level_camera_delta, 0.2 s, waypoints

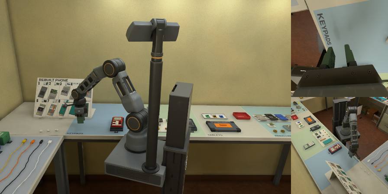R -399 660 1299, 0 100 0, -9 0 100, 30. Base. Camera 735, 1 35 94, 100 -4 0

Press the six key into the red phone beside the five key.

R440501493500450500500
